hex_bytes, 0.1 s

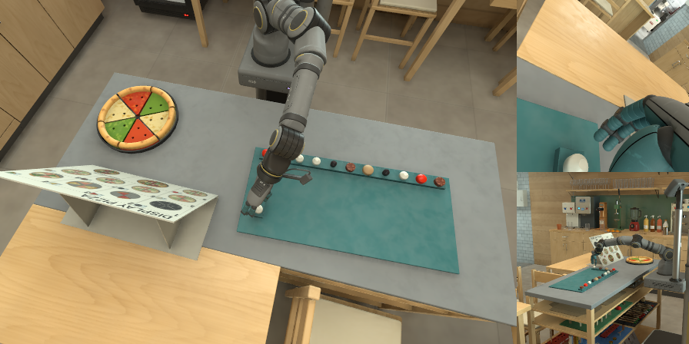R -8 702 222, 0 100 0, -69 0 -72, 39, tips 13 13 104, 18 65 105, 3 65 106. Base. Camera 763, -1 91 42, 100 1 0

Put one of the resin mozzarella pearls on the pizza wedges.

7FD7FF8318008008008617FF8198008007EC800800800800800800800
